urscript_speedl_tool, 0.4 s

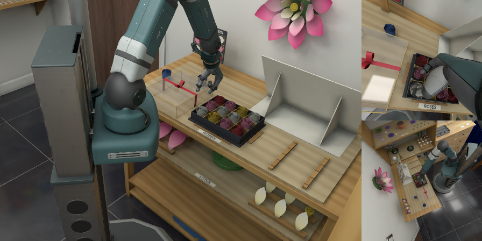R 133 723 1199, -40 92 -4, 82 38 43, 32, tips 15 14 124, 15 79 125, 6 44 74. Base. Camera 859, 3 59 80, 100 -5 0

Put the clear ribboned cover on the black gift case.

speedl(in_tool([0.228, -0.045, 0.043, 0.48, -0.43, -0.27]), a=5)
rq_move(169)
set_thumb([0.000, 0.000, 0.000])
set_index([0.000, 0.000, 0.000])
set_middle([0.000, 0.000, 0.000])
set_base([0.000, 0.000, 0.000])
